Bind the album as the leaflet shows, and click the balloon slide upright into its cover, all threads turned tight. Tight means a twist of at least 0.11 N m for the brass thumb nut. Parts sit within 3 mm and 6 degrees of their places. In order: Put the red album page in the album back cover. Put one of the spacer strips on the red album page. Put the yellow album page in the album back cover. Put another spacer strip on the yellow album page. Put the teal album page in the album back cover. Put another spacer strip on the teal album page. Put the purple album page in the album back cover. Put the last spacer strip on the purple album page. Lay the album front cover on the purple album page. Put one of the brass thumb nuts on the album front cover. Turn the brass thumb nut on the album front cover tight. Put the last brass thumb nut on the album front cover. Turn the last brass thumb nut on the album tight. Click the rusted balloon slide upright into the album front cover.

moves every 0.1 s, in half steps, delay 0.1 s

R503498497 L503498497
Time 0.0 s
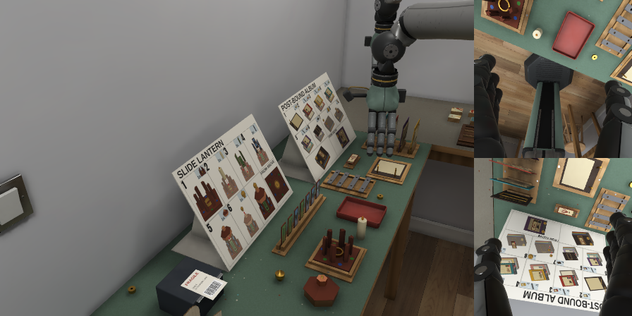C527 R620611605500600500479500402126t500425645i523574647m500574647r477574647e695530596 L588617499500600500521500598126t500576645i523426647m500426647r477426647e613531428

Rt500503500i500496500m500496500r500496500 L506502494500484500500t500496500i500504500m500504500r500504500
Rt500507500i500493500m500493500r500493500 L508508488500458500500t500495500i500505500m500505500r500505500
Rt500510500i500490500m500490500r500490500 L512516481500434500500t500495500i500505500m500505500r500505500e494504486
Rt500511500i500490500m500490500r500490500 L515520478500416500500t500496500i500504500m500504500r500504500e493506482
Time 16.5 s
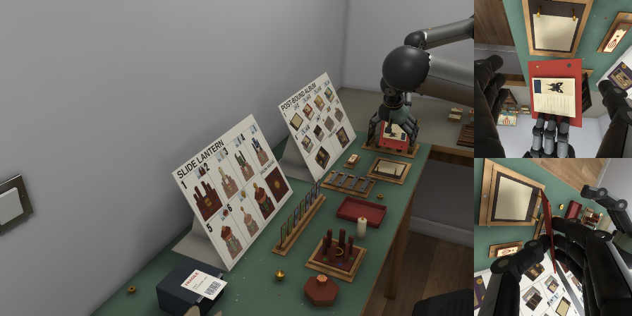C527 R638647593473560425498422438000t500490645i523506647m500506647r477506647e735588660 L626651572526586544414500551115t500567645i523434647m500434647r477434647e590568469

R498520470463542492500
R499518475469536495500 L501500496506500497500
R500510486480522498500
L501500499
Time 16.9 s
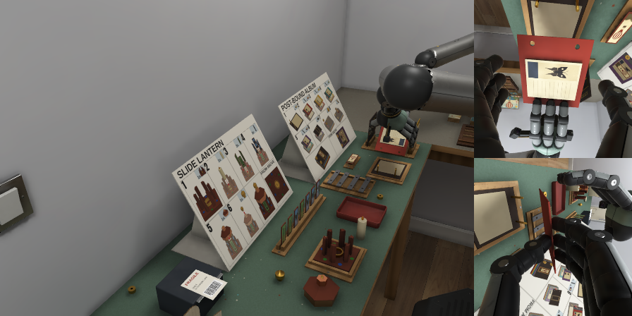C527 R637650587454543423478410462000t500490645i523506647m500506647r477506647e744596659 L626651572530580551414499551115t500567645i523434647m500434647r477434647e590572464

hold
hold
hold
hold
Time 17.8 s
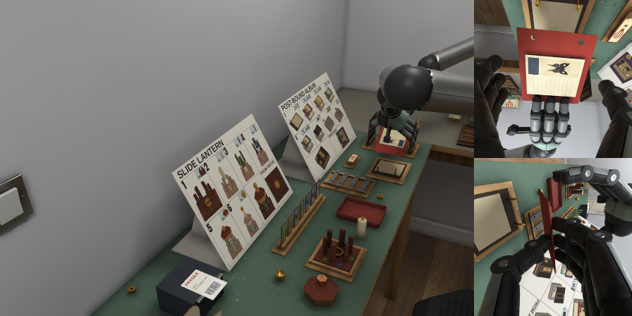C527 R636651587453542423478409464000t500490645i523506647m500506647r477506647e744597659 L627652573530580551414499551115t500567645i523434647m500434647r477434647e589572465

L506530503497506494500
L507534510
L507526513500502500500
L507514507
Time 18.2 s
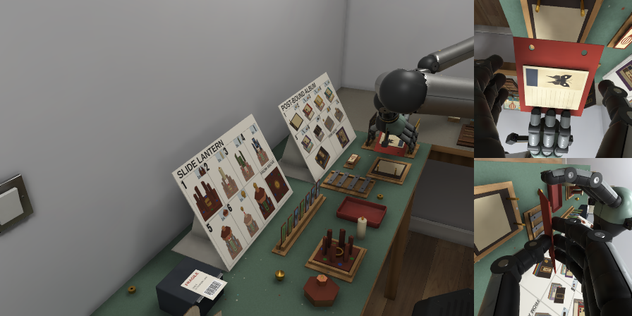C527 R636651587453542423478409464000t500490645i523506647m500506647r477506647e744597659 L628658575534580549416503554115t500567645i523434647m500434647r477434647e588576469

L504504501
hold
hold
hold
hold
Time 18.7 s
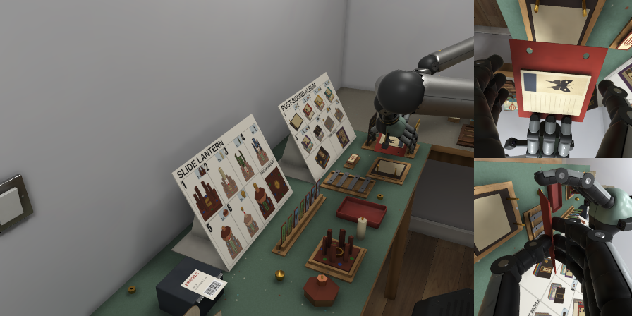C527 R636651587453542423478409464000t500490645i523506647m500506647r477506647e744597659 L628659575534580549416502554115t500567645i523434647m500434647r477434647e588576470

L500498497
hold
L500498497
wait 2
Lt500495500i500504500m500504500r500504500
Lt500492500i500507500m500507500r500507500
Lt500489500i500510500m500510500r500510500
Lt500490500i500510500m500510500r500510500
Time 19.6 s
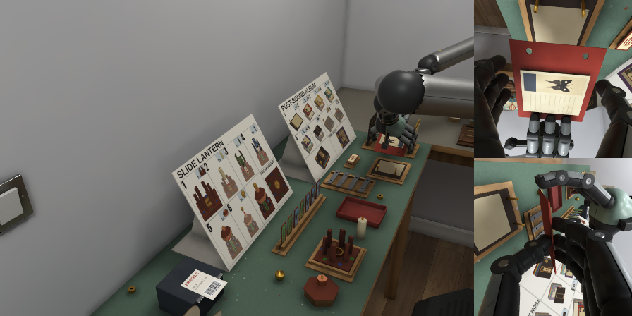C527 R636651587453542423478409464000t500490645i523506647m500506647r477506647e744597659 L628659575534580549416502554102t500561645i523441647m500441647r477441647e588576469

Lt500500501i500501501m500501501r500501501
Lt500498502i500500501m500500501r500500501
Lt500494502i500501501m500501501r500501501
Lt500491501i500505500m500505500r500504500
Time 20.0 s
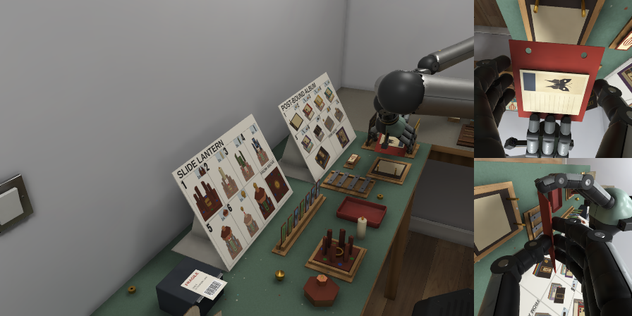C527 R636651587453542423478409464000t500490645i523506647m500506647r477506647e744597659 L628659575534580549416502554098t500559646i523443647m500443647r477443647e588576469

Lr500505500
Li500505500m500505500r500505500
Lt500492500i500505500m500505500r500505500
Lt500491500
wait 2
Rt500504498i500498499m500498499r500497499
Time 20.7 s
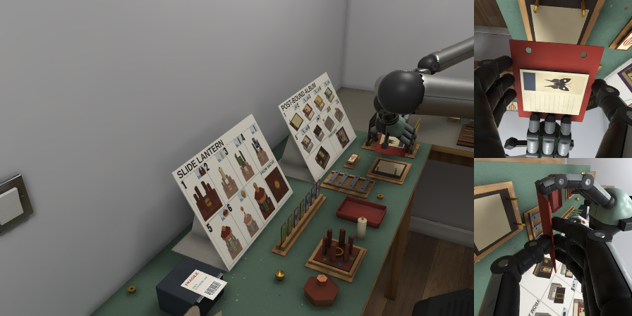C527 R636651587453542423478409464000t500490645i523506647m500506647r477506648e744597659 L628659575534580549416502554095t500558645i523445647m500445647r477445647e588576469

R501498499t500502500i500499500m500499500r500499500
R503498500t500499500i500501500m500501500r500501500
hold
Rt500499500i500501500m500501500
Rt500499500i500501500m500501500r500501500
Rt500497500i500503500m500503500r500503500
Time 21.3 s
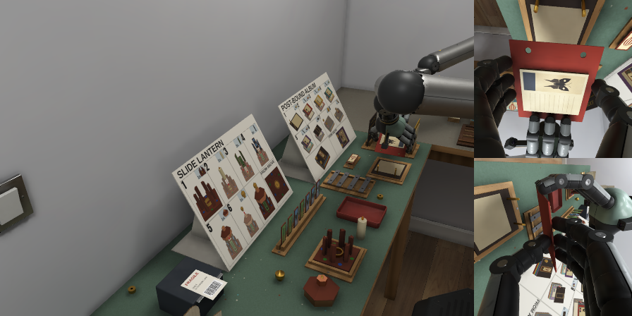C527 R637650587453542423478409464001t500488646i523507648m500507648r477507648e744597659 L628659575534580549416502554095t500558645i523445647m500445647r477445647e588576469

Rt500493499i500508499m500508499r500508499
Rt500491499i500510499m500510499r500510499
Rt500494499m500508499r500507499 Lt500493500i500505500m500505500r500505500
Rt500497500m500504500
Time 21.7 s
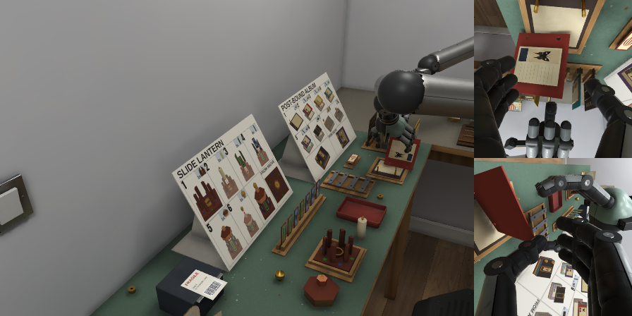C527 R637650587453542423478409464017t500481645i523515647m500516647r477516647e744597659 L628659575534580549416502554083t500550646i523449647m500449647r477449647e588576469

Rt500501500 Lt500504499i500499500m500499500r500499500
Rt500501500
hold
hold
